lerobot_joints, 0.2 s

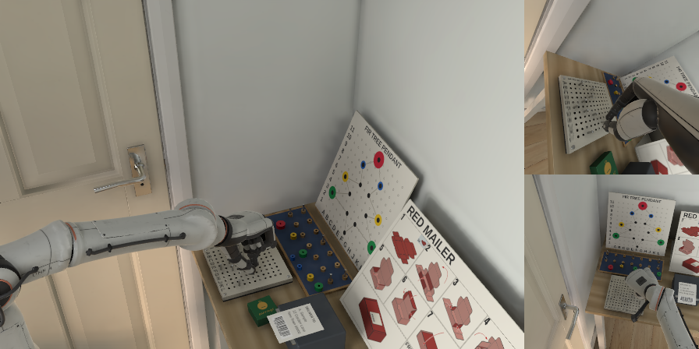R joints 14 -8 120 9 28 -50, 596 -103 63, 15 -23 -96, 97 21 10, 0, tips 21 55 176, 23 77 178, 9 64 91, -14 60 81, -31 59 74. Torso joints 278. Base. Camera -246 -789 1169, 63 48 -61, 60 -80 -2
{"j1.pos": 14.0, "j2.pos": -8.2, "j3.pos": 120.1, "j4.pos": 9.1, "j5.pos": 28.3, "j6.pos": -50.2, "grip.pos": 0, "thumb_x.pos": 21.4, "thumb_y.pos": 54.9, "thumb_z.pos": 176.2, "index_x.pos": 23.3, "index_y.pos": 76.7, "index_z.pos": 178.0, "middle_x.pos": 9.3, "middle_y.pos": 63.7, "middle_z.pos": 91.4, "ring_x.pos": -14.5, "ring_y.pos": 59.6, "ring_z.pos": 81.3, "little_x.pos": -30.9, "little_y.pos": 59.1, "little_z.pos": 74.3, "t1.pos": 278.1, "forward.pos": 0.0, "left.pos": 0.0, "turn_left.pos": 0.0}

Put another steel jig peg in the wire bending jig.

{"j1.pos": 14.1, "j2.pos": -7.7, "j3.pos": 120.7, "j4.pos": 10.3, "j5.pos": 28.2, "j6.pos": -51.3, "grip.pos": 0, "thumb_x.pos": 22.3, "thumb_y.pos": 60.6, "thumb_z.pos": 174.7, "index_x.pos": 24.2, "index_y.pos": 70.4, "index_z.pos": 176.0, "middle_x.pos": 9.3, "middle_y.pos": 63.1, "middle_z.pos": 91.6, "ring_x.pos": -14.7, "ring_y.pos": 59.4, "ring_z.pos": 81.2, "little_x.pos": -30.3, "little_y.pos": 58.7, "little_z.pos": 74.9, "t1.pos": 278.2, "forward.pos": -0.1, "left.pos": 0.0, "turn_left.pos": 0.0}
